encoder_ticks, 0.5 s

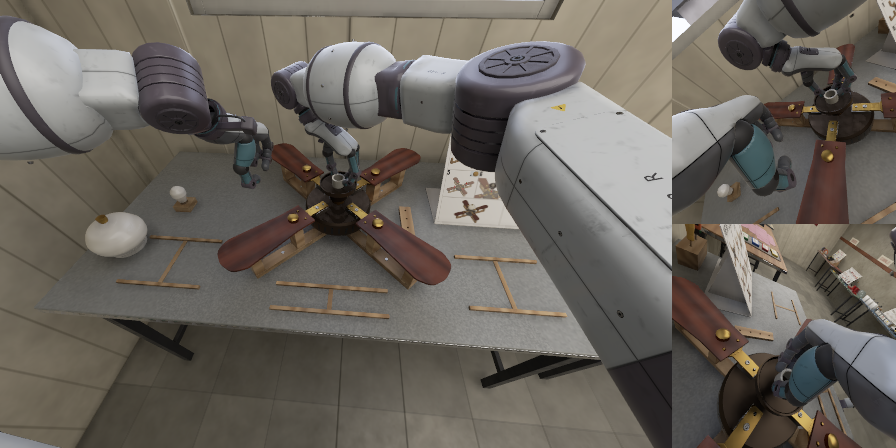R joints 122 -4 -106 56 97 -115 171, 782 94 193, 0 0 -100, -40 -91 0, 21, tips 25 37 153, 33 73 153, 10 84 155. L joints 144 68 -116 130 62 -65 67, 641 262 274, 0 0 -100, -100 3 0, 17, tips 24 -32 133, 26 -84 136, 9 -54 93. Torso joints 429. Base. Camera 218 13 620, 66 11 -75, 16 -99 0
3435,2001,845,2683,3150,734,3998,21,25,37,153,33,73,153,10,84,155,3687,2824,730,3524,2755,1305,2813,17,24,-32,133,26,-84,136,9,-54,93,429,0,0,2048

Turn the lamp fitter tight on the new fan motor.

3434,2002,849,2689,3157,732,4006,6,24,55,148,33,73,153,8,70,150,3688,2826,730,3527,2755,1304,2813,115,22,13,152,33,-127,155,9,-121,154,429,0,0,2048
